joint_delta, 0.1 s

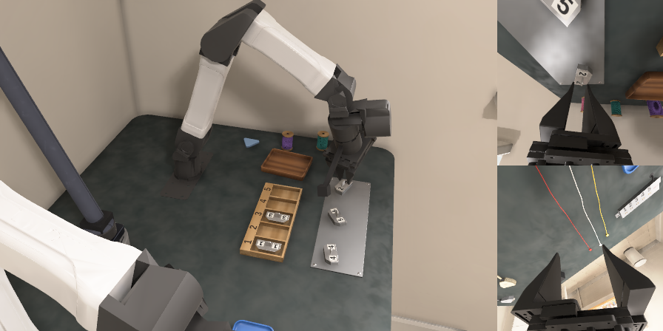R joints -7 -6 113 55 84 24, 346 -302 114, 33 6 -94, 48 85 22, 75. L joints 1 18 104 45 118 64, 438 335 34, 20 46 -86, -91 41 0, 21. Camera 440 -548 691, -21 78 -59, 97 26 0

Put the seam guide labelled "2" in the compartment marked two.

L501503508489500500500
